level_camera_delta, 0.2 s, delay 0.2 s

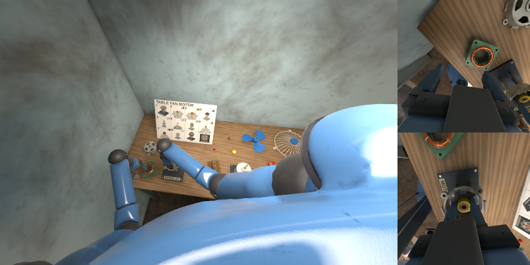R -166 843 317, 0 100 -1, 9 1 100, 31. L -365 833 255, 0 100 0, 83 0 56, 94. Base. Camera 1757, 0 84 54, 100 0 0

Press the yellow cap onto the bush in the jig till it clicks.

R500515500500500500469 L500501501 B500500500
